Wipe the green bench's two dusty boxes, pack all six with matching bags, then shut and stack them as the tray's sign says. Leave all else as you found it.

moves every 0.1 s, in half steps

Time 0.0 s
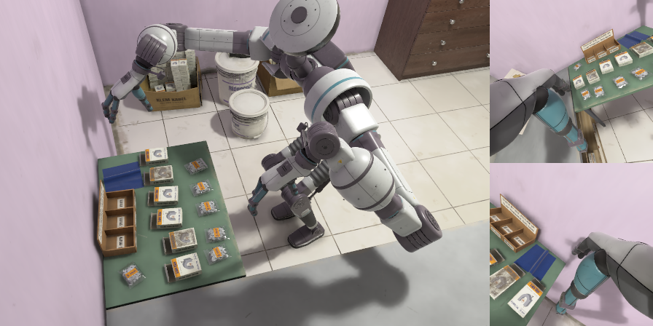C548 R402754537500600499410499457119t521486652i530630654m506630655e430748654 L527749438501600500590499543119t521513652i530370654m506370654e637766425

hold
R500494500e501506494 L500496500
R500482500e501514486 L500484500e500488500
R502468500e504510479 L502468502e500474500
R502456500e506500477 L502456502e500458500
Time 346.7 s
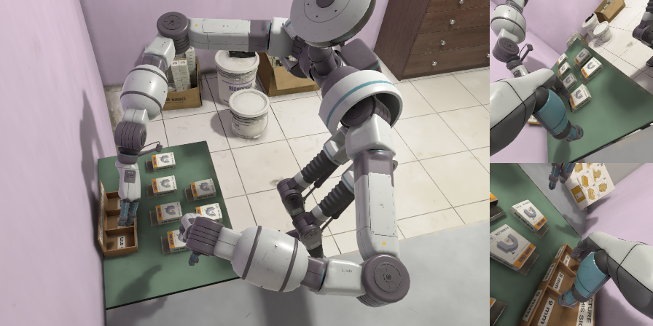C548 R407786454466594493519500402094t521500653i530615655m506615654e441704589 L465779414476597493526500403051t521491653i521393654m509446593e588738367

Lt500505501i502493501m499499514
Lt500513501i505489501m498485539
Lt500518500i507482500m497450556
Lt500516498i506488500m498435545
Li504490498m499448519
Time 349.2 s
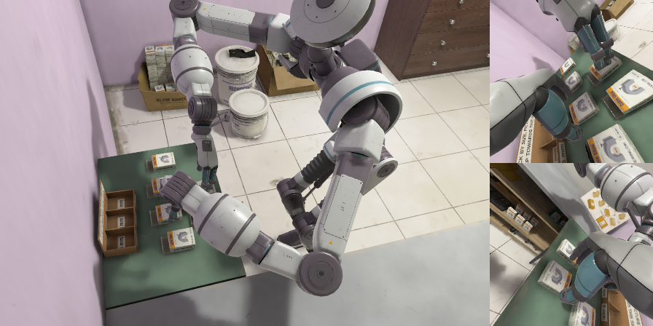C548 R469787489476597493527500404078t521509653i530607655m506608654e448704625 L443788459477597493525499403080t521491653i530390655m506392654e553757382

L486506533t500499500
Lt500501500i500502500
Lt500501500
hold
R498504500 L500504500
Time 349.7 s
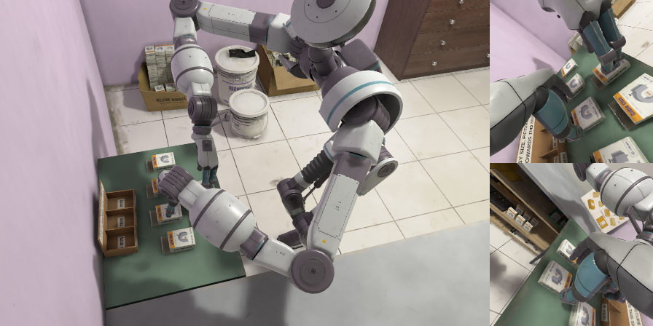C548 R469787489476597493527500404078t521509653i530607655m506608654e448704625 L441789463476597493525500403078t521491653i530393655m506393654e550758384

R498528500 L500528500
R500560500 L500560498
R500574500e499546492 L500574498
R498566500 L500566498
R500540500 L500540500500500500500
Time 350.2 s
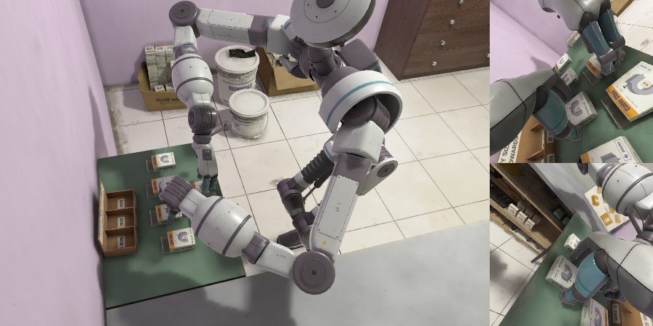C548 R469800489477597493527500404078t521509653i530607655m506608654e448712624 L441801463476597494525500403078t521491653i530393655m506393654e553763386

R502518502
L500500500
Rt500501500i500499500m500499500 Lt500499500i500501500m500501500
Rt500504500i500496500m500495500 Lt500495500i500504500m500505500
Rt500508500i500492500m500492500 Lt500492500i500508500m500508500
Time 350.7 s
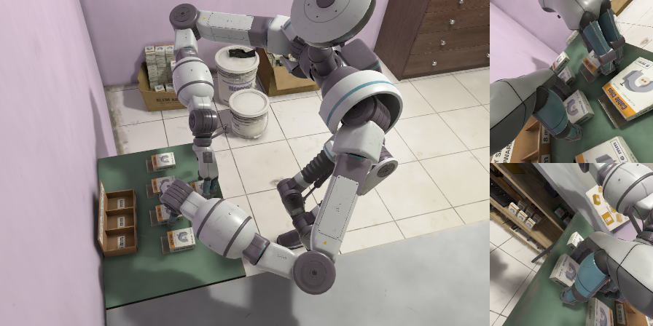C548 R469802489477597493527500404076t521510653i530606655m506606655e448714624 L441804463476597494525500403075t521490653i530394655m506395654e553764386

Rt500510500i500490500m500490500 Lt500490500i500510500m500510500
Rt500504500i500495500m500494500 Lt500490500i500510500m500505500
R500500500t500503500i500499500m500500499 Lt500499500i501500500m501500500
Rt501508499i500497499m500500499 Lt500494500i500502500m500501500
Rt501513499i500494499m500498499 Lt501489499i500505499m500503499
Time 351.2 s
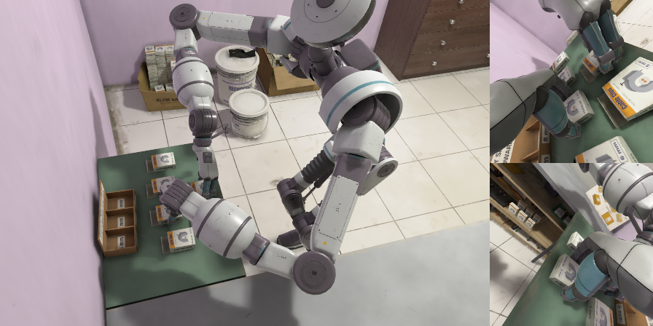C548 R469802489477597493527500404065t521515653i530600655m506601654e448714624 L441804463476597494525500403065t521485653i530400655m506400655e553764386

Rt501511499 L500498500t501487499i500508499m500504499
Rt500513499i500490500m500493500 L498472500t501486499i500509499m500506499
L494438499i500509499m500506499
L468420492500502502500
L438426485499504504500
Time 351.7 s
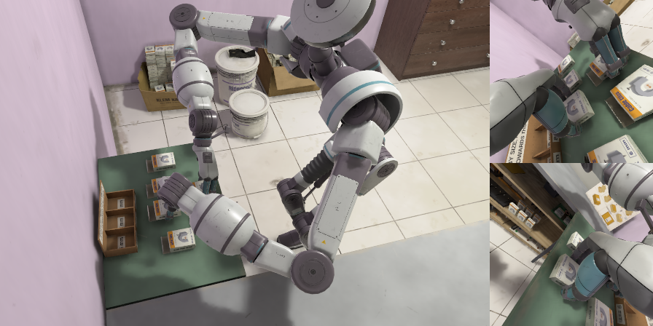C548 R469802489476597493527500404062t521516653i530599655m506599655e448714624 L439794463475597494525500403062t522484653i530401654m506401654e550761386

L412436478499504506500
L404440475497504507500e429470522
L401444474498504509500e429466524
L404444475498504509500
L412450478498504509500
